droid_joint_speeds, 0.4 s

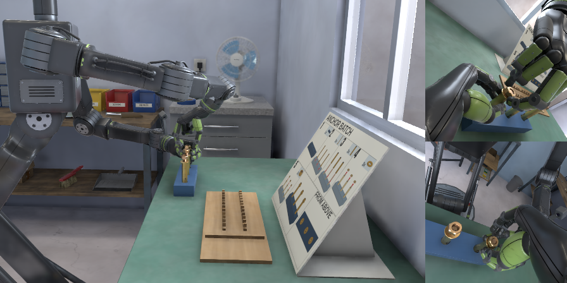R joints 77 7 -88 59 -64 92 78, 437 15 115, -3 0 -100, -89 45 3, 31, tips 15 25 124, 24 71 125, 6 71 125, -10 41 62, -22 40 56. L joints 9 28 -33 91 116 -32 -5, 439 21 78, -14 -98 -14, -99 14 0, 11, tips 16 -32 124, 23 -58 125, 6 -59 125, -10 -43 56, -22 -41 51. Torso joints 439. Base. Camera 186 -1312 441, 24 94 -23, 97 -24 2

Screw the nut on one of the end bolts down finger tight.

[0.12, -0.66, -0.32, -0.65, -0.38, 0.83, -1.83, 0.68, 0.000, 0.000, 0.000, 0.000, 0.000, 0.000, -0.001, -0.003, 0.000, 0.000, -0.001, 0.008, 0.000, -0.001, 0.008, 0.00, 0.00, 0.00, 0.00, 0.00, 0.00, 0.00, 1.00, 0.000, 0.000, 0.000, 0.000, 0.000, 0.000, 0.000, 0.000, 0.000, 0.000, 0.000, 0.000, 0.000, 0.000, 0.000, 0.000, 0.000, 0.000, 0.000]
